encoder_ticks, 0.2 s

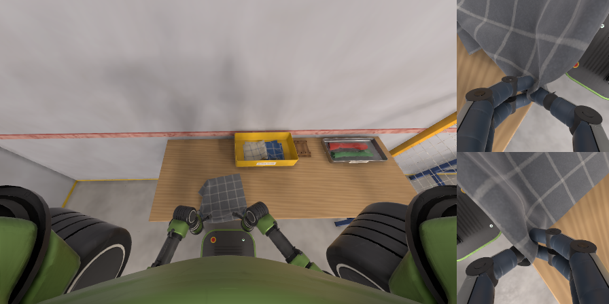R joints -35 -31 111 20 -85 51, 249 -96 60, 39 0 -92, 85 -37 36, 0, tips 0 -3 140, 12 4 144, -12 5 144. L joints -16 -36 113 18 -89 33, 234 156 59, 37 0 -93, -86 -38 -34, 0, tips 0 5 141, 12 -7 144, -12 -8 144. Torso joints 837. Base. Head 0 58. Camera 98 0 978, 53 0 -85, 0 -100 0
1654,1700,3309,2274,1084,2625,0,0,-3,140,12,4,144,-12,5,144,1867,1643,3334,2253,1033,2427,0,0,5,141,12,-7,144,-12,-8,144,837,0,0,2048,2048,2709

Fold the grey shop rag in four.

1653,1709,3264,2297,1086,2621,0,0,16,129,12,-12,135,-12,-11,135,1860,1649,3292,2263,1038,2430,0,0,-14,130,12,11,135,-12,10,135,837,0,0,2048,2047,2709
